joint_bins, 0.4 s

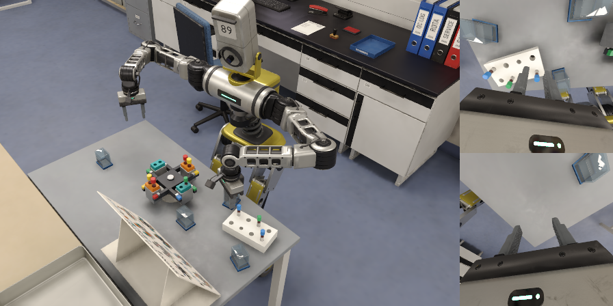R joints 89 92 -79 128 -84 98 -22, 300 -370 173, 0 0 -100, 85 -53 0, 62. L joints 105 60 -105 117 -84 85 32, 390 243 141, 0 0 -100, -41 -91 0, 30. Torso joints 382. Base. Camera 1168 877 1202, -59 -49 -64, -65 76 2

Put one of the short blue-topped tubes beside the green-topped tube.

128 128 128 128 128 128 128 144 121 174 126 117 116 131 71 69 128 128 128 128
